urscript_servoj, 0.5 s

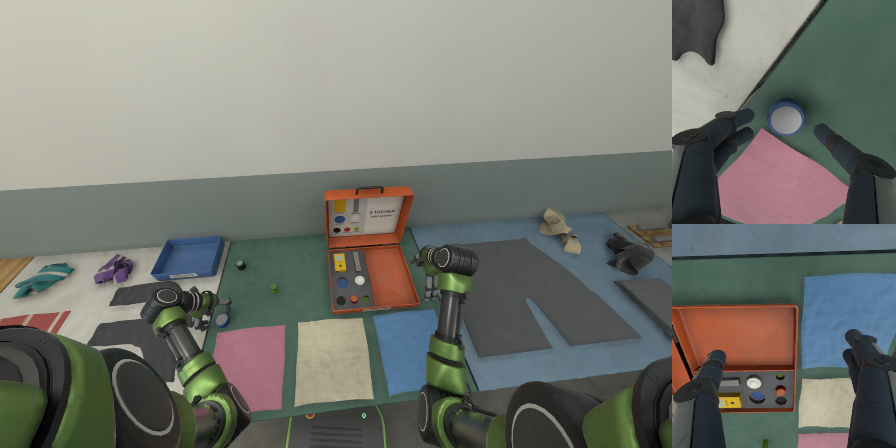R joints 12 2 119 15 -84 160, 508 -279 184, 0 0 -100, -98 -21 0, 126, tips 0 -75 146, 12 74 147, -12 74 147. L joints 48 1 98 41 -99 92, 392 454 53, 0 -1 -100, 69 -73 1, 66, tips 0 42 145, 12 -40 146, -12 -41 146. Torso joints 716. Base. Camera 112 4 900, 67 3 -74, 4 -100 0
servoj([0.2035, 0.0359, 2.0730, 0.2616, -1.4585, 2.7903]) # right
rq_move(0) # right
set_thumb([0.000, -0.075, 0.146]) # right
set_index([0.012, 0.074, 0.147]) # right
set_middle([-0.012, 0.074, 0.147]) # right
servoj([0.8305, 0.0119, 1.7070, 0.7143, -1.7293, 1.6121]) # left
rq_move(122) # left
set_thumb([0.000, 0.042, 0.145]) # left
set_index([0.012, -0.040, 0.146]) # left
set_middle([-0.012, -0.041, 0.146]) # left
set_torso([0.716])
set_base([0.000, 0.000, 0.0000])

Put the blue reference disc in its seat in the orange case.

servoj([0.8198, 0.0068, 1.6585, 0.7021, -1.6833, 1.5744]) # left
rq_move(121) # left
set_index([0.012, -0.041, 0.146]) # left
set_middle([-0.012, -0.042, 0.146]) # left
